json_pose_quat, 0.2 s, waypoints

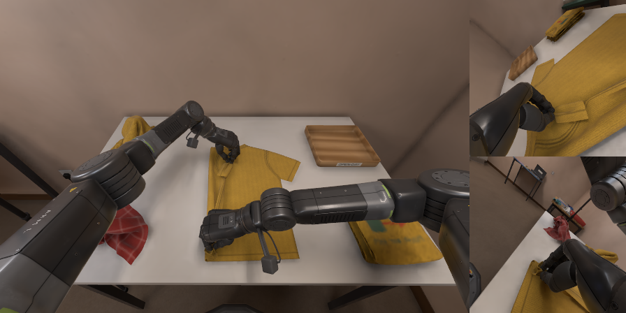R 309 62 805, 0 26 -97, 0 97 26, 0, tips 15 35 123, 22 48 125, 3 45 125, -12 47 122, -28 49 110. L 615 19 807, 0 -9 -100, 0 100 -9, 0, tips 15 -41 124, 21 -53 126, 5 -51 125, -12 -47 122, -27 -49 109. Base. Head 0 42. Camera 112 0 1347, 69 0 -72, 0 -100 0
{"right": {"position": [0.309, 0.062, 0.805], "rotation": [0.001, -0.002, -0.991, -0.131], "gripper": 0.000, "thumb": [0.015, 0.035, 0.123], "index": [0.022, 0.048, 0.125], "middle": [0.003, 0.045, 0.125], "ring": [-0.012, 0.047, 0.122], "little": [-0.028, 0.049, 0.110]}, "left": {"position": [0.615, 0.019, 0.807], "rotation": [0.002, 0.001, 0.999, -0.044], "gripper": 0.000, "thumb": [0.015, -0.041, 0.124], "index": [0.021, -0.053, 0.126], "middle": [0.005, -0.051, 0.125], "ring": [-0.012, -0.047, 0.122], "little": [-0.027, -0.049, 0.109]}, "base": [0.000, 0.000, 0.000], "head": [0.000, 0.732]}

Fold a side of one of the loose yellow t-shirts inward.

{"right": {"position": [0.309, 0.061, 0.805], "rotation": [0.001, -0.002, -0.992, -0.127], "thumb": [0.020, 0.072, 0.104], "index": [0.018, 0.026, 0.113], "middle": [0.005, 0.037, 0.119], "little": [-0.028, 0.050, 0.109]}, "left": {"position": [0.615, 0.018, 0.807], "rotation": [0.001, 0.001, 0.999, -0.046], "thumb": [0.021, -0.078, 0.102], "index": [0.019, -0.028, 0.114], "middle": [0.005, -0.040, 0.119], "ring": [-0.012, -0.048, 0.122]}, "head": [-0.003, 0.731]}
